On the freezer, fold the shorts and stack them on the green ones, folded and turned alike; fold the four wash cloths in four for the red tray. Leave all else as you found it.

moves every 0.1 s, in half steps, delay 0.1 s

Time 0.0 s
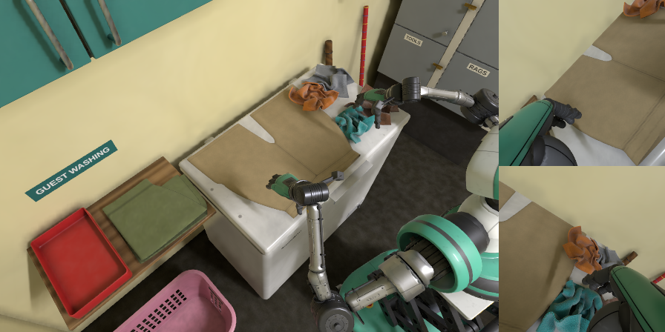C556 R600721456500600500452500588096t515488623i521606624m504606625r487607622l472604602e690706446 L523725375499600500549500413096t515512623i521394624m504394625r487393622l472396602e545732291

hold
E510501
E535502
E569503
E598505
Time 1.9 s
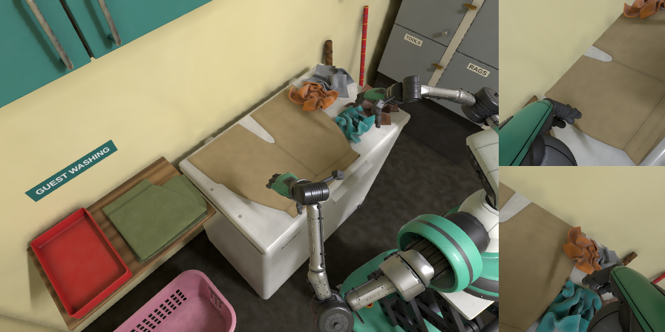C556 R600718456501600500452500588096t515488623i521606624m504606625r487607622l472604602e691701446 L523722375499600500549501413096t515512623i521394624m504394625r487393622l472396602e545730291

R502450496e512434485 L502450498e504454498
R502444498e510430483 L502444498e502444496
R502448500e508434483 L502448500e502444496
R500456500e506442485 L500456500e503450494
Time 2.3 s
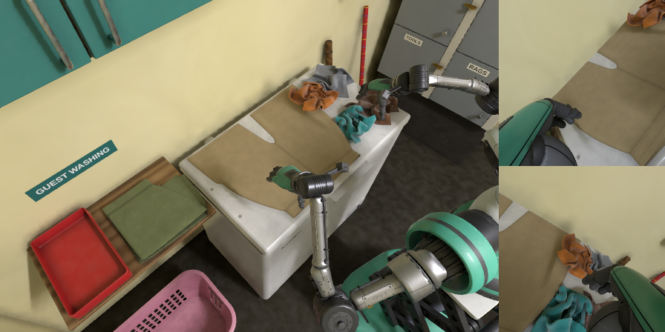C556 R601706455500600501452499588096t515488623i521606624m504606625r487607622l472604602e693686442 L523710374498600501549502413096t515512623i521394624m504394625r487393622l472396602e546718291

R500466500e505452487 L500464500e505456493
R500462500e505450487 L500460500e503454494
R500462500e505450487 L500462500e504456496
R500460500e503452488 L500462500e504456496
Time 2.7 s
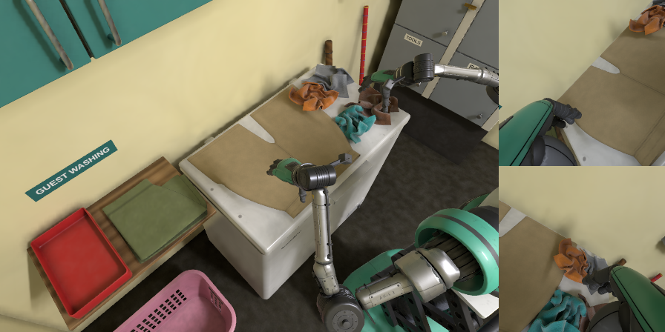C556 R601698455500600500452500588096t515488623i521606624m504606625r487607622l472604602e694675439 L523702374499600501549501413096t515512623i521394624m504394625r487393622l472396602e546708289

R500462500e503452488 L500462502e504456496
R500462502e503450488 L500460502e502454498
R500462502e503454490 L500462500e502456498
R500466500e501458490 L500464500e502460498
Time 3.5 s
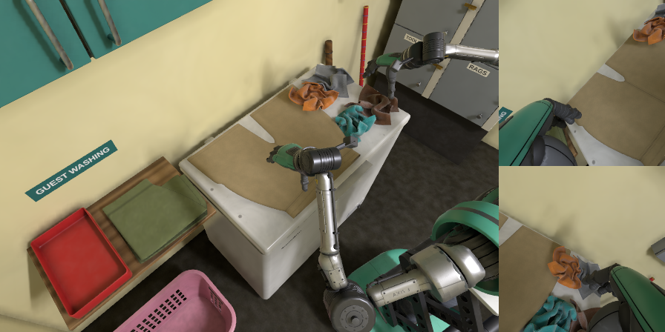C556 R600684455500600500452500588096t515488623i521606624m504606625r487607622l472604602e696656435 L523687375499600501549501413096t515512623i521394624m504394625r487393622l472396602e548691288

L500500500498500500500
R500504500500500500500
L498498500500500500500
L500496500
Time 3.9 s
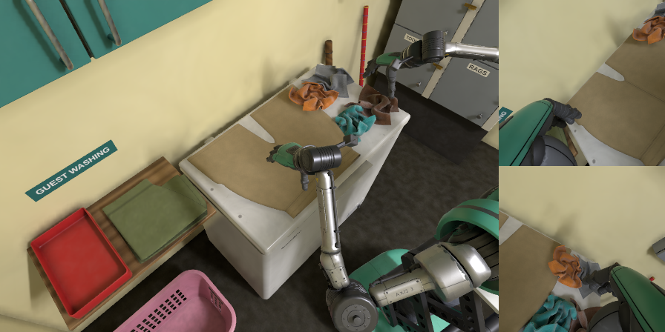C556 R600684456501600500452501588096t515488623i521606624m504606625r487607622l472604602e696655435 L523687375499600500549500413096t515512623i521394624m504394625r487393622l472396602e548691288

hold
B503506508
B510518523
B517533540
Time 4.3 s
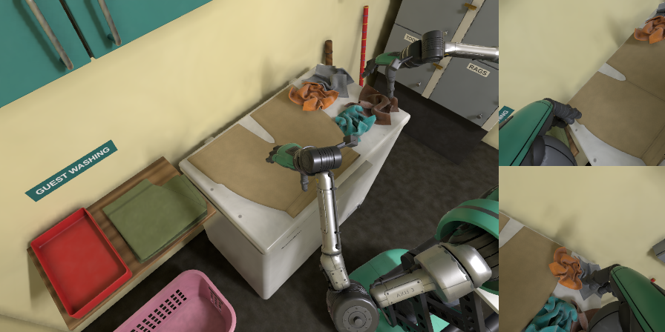C556 R596683454499600500449500586096t515488623i521606624m504606625r487607622l472604602e689655436 L521686371498600500552501414096t515512623i521394624m504394625r487393622l472396602e546691285

B522543552
B523546557
B522542553
B517533541
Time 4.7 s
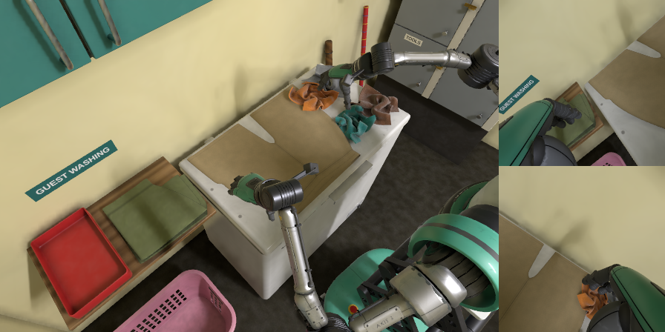C556 R552685439501600500436501577096t515488623i521606624m504606625r487607622l472604602e651655436 L491688345500600500565500424096t515512623i521394624m504394625r487393622l472396602e534691265

B509518523
hold
hold
hold
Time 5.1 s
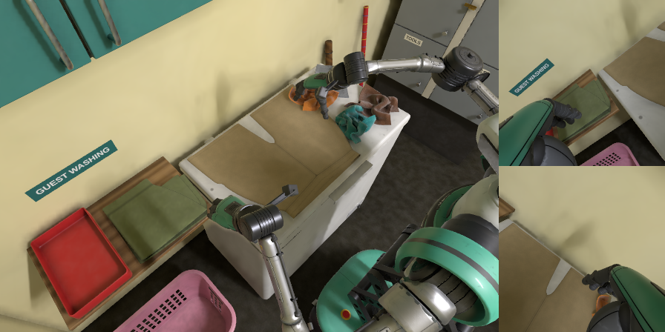C556 R545684434501600500433500574096t515488623i521606624m504606625r487607622l472604602e642655435 L488687338499600500568501426096t515512623i521394624m504394625r487393622l472396602e532691259

hold
hold
hold
hold
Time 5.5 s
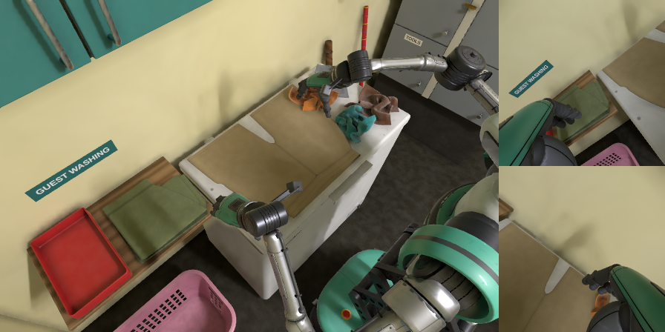C556 R544684434501600500433500574096t515488623i521606624m504606625r487607622l472604602e642655436 L487688338499600500568500426096t515512623i521394624m504394625r487393622l472396602e532691259

hold
hold
hold
E492505
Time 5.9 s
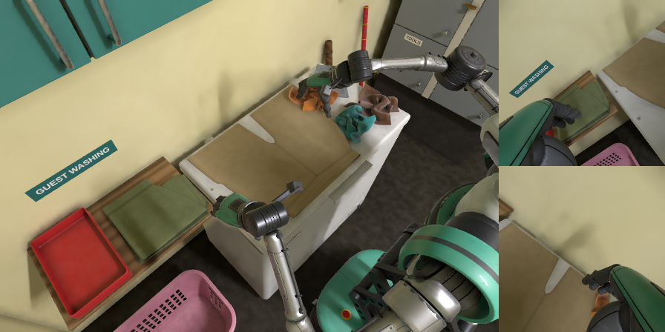C556 R545684434500600500433500574096t515488623i521606624m504606625r487607622l472604602e642655436 L488687338499600500568501426096t515512623i521394624m504394625r487393622l472396602e532691260

E470519
E438540
E404561
E378578
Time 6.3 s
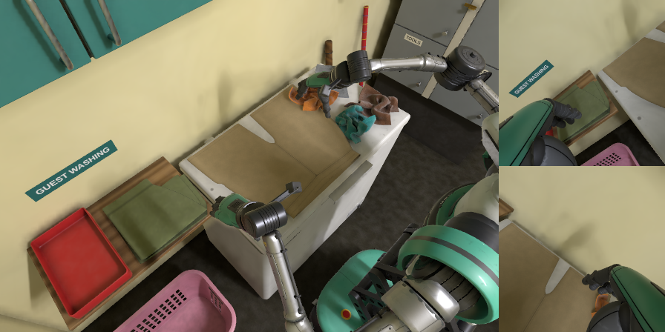C556 R545684434500600500433500574096t515488623i521606624m504606625r487607622l472604602e642655436 L488687338499600500568501426096t515512623i521394624m504394625r487393622l472396602e532691259

E364586
E366585
E382575
E411557
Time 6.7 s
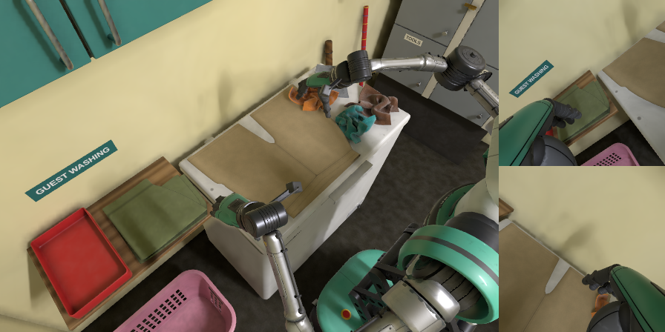C556 R545684434500600500433500574096t515488623i521606624m504606625r487607622l472604602e642655436 L488687338499600500568501426096t515512623i521394624m504394625r487393622l472396602e532691259

E447534
hold
hold
hold
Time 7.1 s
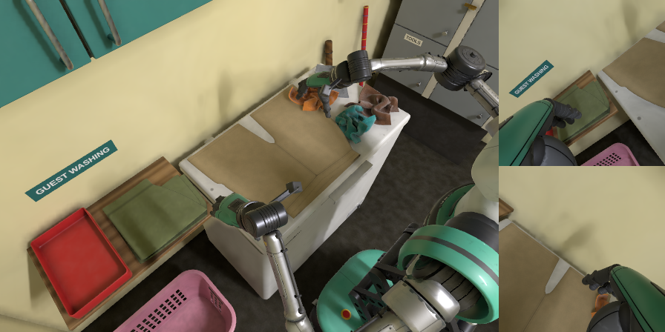C556 R545684434500600500433500574096t515488623i521606624m504606625r487607622l472604602e642655436 L488687338499600500568501426096t515512623i521394624m504394625r487393622l472396602e532691259

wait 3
B501500500
B506497500
B514493500
B523488500
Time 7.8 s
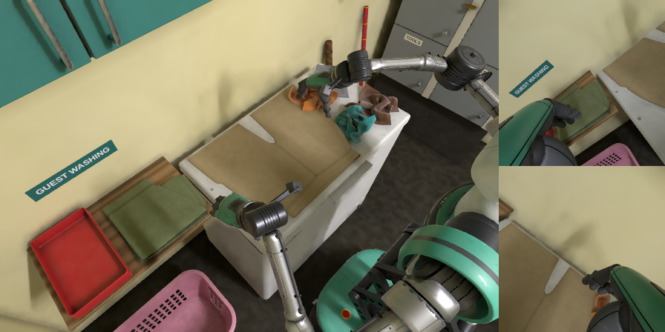C556 R545683435500600500433500574096t515488623i521606624m504606625r487607622l472604602e642655438 L487687339499600500568501426096t515512623i521394624m504394625r487393622l472396602e531691262

B529485500
B533483500
B533483499
B529485499
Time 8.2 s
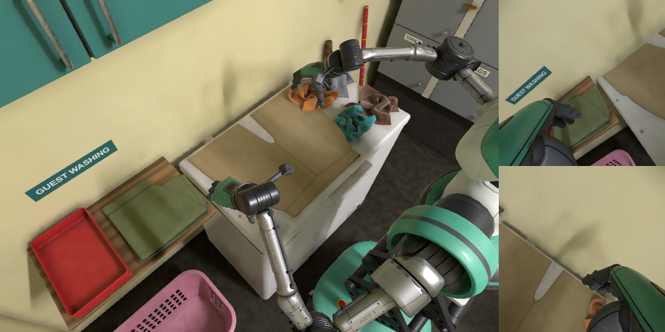C556 R541684450500600500433500574096t515488623i521606624m504606625r487607622l472604602e638655453 L483687354499600500568500426096t515512623i521394624m504394625r487393622l472396602e527691277

B522489500
B514493500
hold
hold
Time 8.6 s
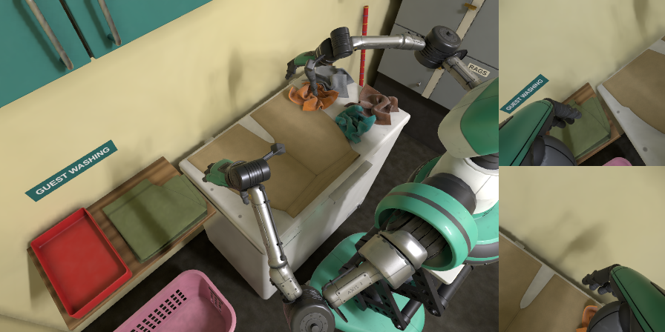C556 R538684460501600500433501574096t515488623i521606624m504606625r487607622l472604602e636655460 L481687364499600499568500426096t515512623i521394624m504394625r487393622l472396602e525691284

R507498498m500499500 B500500500
R520516529
R534538566t500501500r500499500l500499500
R543548583t500506502i500497501m500499500
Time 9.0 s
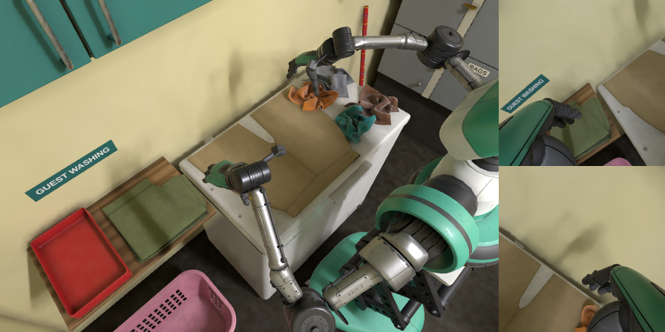C556 R541686463500600500433500574096t515488623i521606624m504606625r487607622l472604602e641657463 L481687363499600500568501426096t515512623i521394624m504394625r487393622l472396602e525691284

R546546577t500501500i500499500r500499500l500499500
R541544570i500499500r500499500
R537546566t500499500m500499500r500499500l500500501
R533548565r500499500
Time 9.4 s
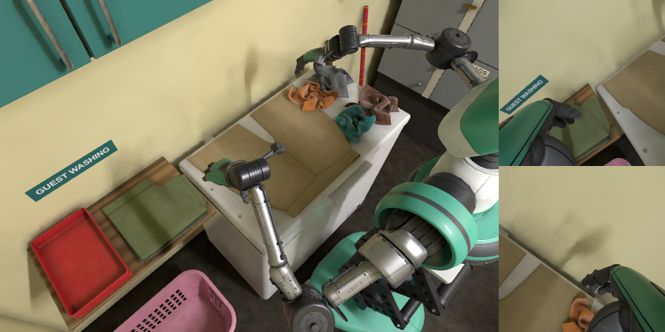C556 R550696480500600500433500574096t515490623i521604625m504605625r488605622l472603602e652663467 L481687364499600500568501426096t515512623i521394624m504394625r487393622l472396602e525691285

R531550567501500501500i500499501m500498500r500499500l500499501
R530552565
R527550562t500501500i500498501r500499500
R524550560
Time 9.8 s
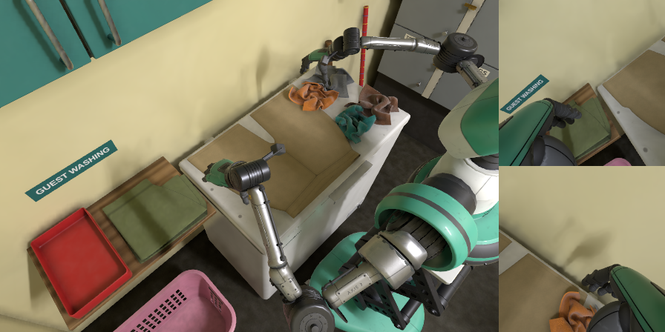C556 R557707494500600500433500574096t515490624i521603625m504603625r488604622l472602603e658668468 L481687363499600500568501426096t515512623i521394624m504394625r487393622l472396602e525691284

R521552557t500501500m500499500r500499500l500499500
R517552556r500499500
R515552555t500501500i500499500m500498500r500498500l500499500
R512554552
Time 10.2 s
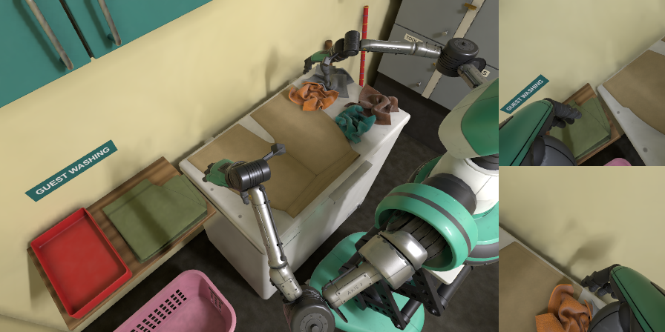C556 R561718506500600500433500574095t515492624i521602625m504602625r488603622l472601604e660673468 L481687363499600500568501426096t515512623i521394624m504394625r487393622l472396602e525691284

R511554550t500501500m500498500l500499501
R508556548i500499500r500499500
R505556545t500502501r500498500
R503558544i500499500m500499500r500499500
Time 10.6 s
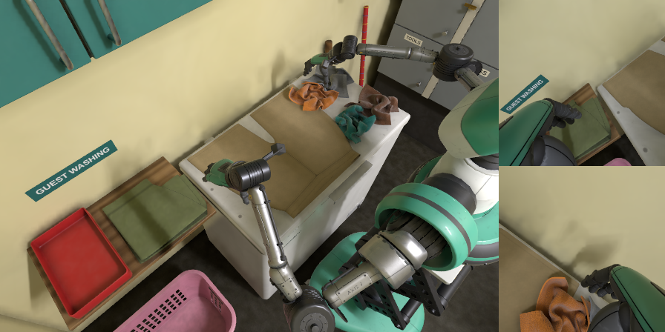C556 R563731517500600500433500574092t515493624i521600626m504600625r488601622l472600604e658678468 L481687363499600500568501426096t515512623i521394624m504394625r487393622l472396602e525691284

R502554540t500501500
R501532525
R499510507
R500498500
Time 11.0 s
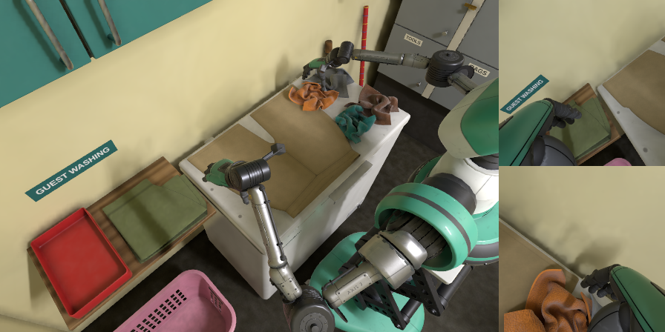C556 R563740524500600500433500574090t515494624i521600626m504600625r488600622l472600605e654681467 L481687364499600500568501426096t515512623i521394624m504394625r487393622l472396602e525691284

hold
hold
hold
R496518502500498500500
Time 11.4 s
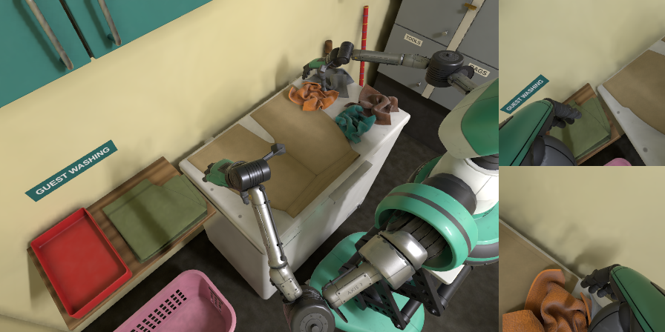C556 R563740524500600500433500574091t515494624i521600626m504600625r488600622l472600605e654681467 L481687363499600500568501426096t515512623i521394624m504394625r487393622l472396602e525691284

R492538500
R490548499
R492546500
R492546500
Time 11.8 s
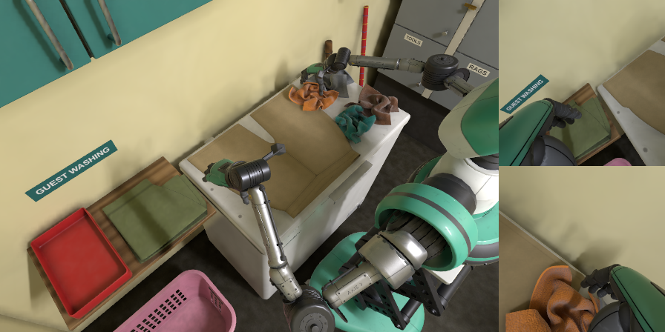C556 R561749524500600500432500574091t515494624i521600626m504600625r488600622l472600605e650685465 L481687363499600500568501426096t515512623i521394624m504394625r487393622l472396602e525691284

R492546500
R489544501
R490542502
R494526500
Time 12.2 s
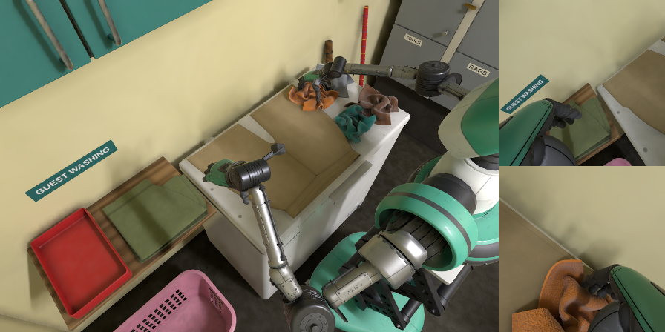C556 R559758524500600500432500574091t515494624i521600626m504600625r488600622l472600605e645689463 L481687363499600500568501426096t515512623i521394624m504394625r487393622l472396602e525691284

hold
hold
hold
Rt500503500i500499500m500498500r500498500l500501499
Rt500504501m500499500r500494500l500497501
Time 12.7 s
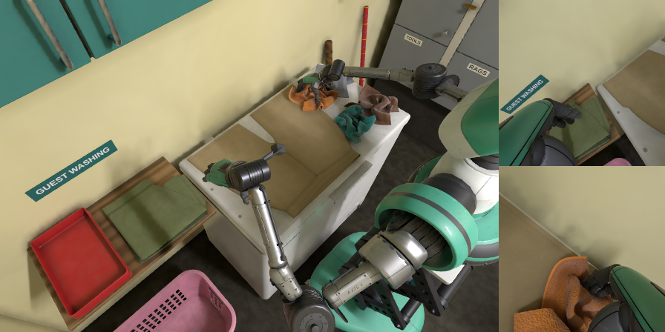C556 R559760524500600500432500574090t515495624i521599626m504599625r488600622l472600605e645689462 L481687363499600500568501426096t515512623i521394624m504394625r487393622l472396602e525691284

Rt500516502i500493501m500496500l500495503
Rt501527501i500487502m500492500r500495500
Rt501529499i500485501m500491500
Rt501522497i500487500m500492500r500497500l500497501
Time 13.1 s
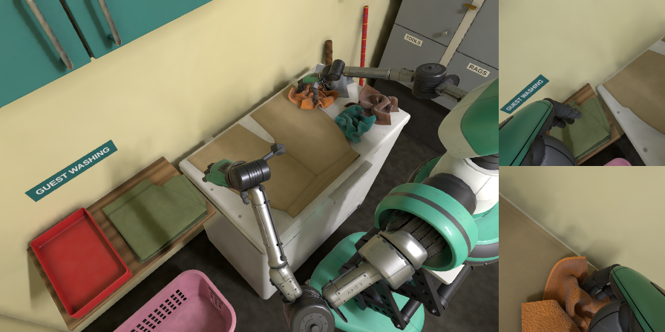C556 R559759524500600500432500574055t516519626i521587627m504592625r488593622l472595607e645689462 L481687363499600500568501426096t515512623i521394624m504394625r487393622l472396602e525691284

Rt501514497i500490499m500492500r500494500l501495502
Rt500502499i500496499m500495500r500495500
Rt499487501i500504499m499500500r500498500l500498501
Rt498475501i500510499m500504500r500501500l500501500
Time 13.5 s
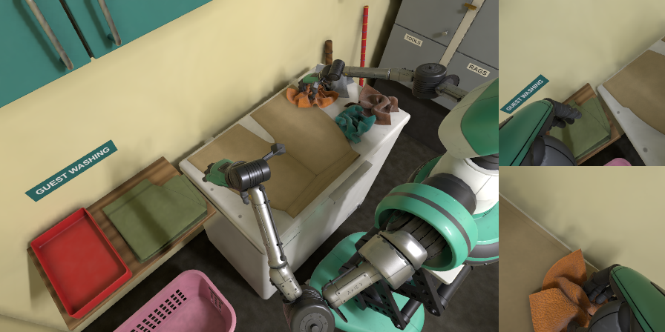C556 R559759524500600500432500574041t516527624i521580626m504586625r488588622l473591609e645689462 L481687363499600500568501426096t515512623i521394624m504394625r487393622l472396602e525691284

Rt499477500i500509499
Ri500506500
Rt500494500m500501500r500501500
hold
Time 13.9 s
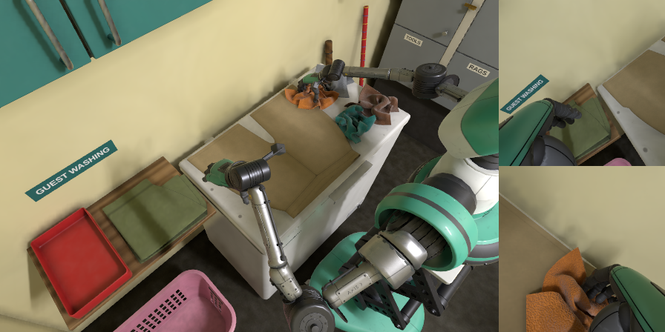C556 R559760524500600500432500574071t515504624i521590626m504589625r488590622l473591609e645689462 L481687363499600500568501426096t515512623i521394624m504394625r487393622l472396602e525691284

Rt500503500i500499500m500498500r500498500l500498501
Rt500505500m500499500r500495500l500496501
Rt501516500i500493500m500496500
Rt501526498i500487500m500493500r500495500l500496500
Rt501525496i500486499m500491499r500496500l500496500
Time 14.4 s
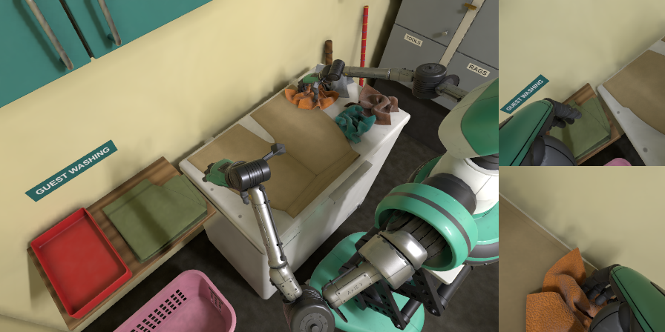C556 R559760524500600500432500574057t516514625i521586626m504587625r488586622l473587610e645689462 L481687363499600500568501426096t515512623i521394624m504394625r487393622l472396602e525691284

Rt501518496i500488499m500490499r500492500l500492500
Rt500507498i500492499m500490499r500489500l499492500
Rt500499501i500497500m500495500r500493500l500495500
Rt499489502i500503500m500501500r499500500l500500499
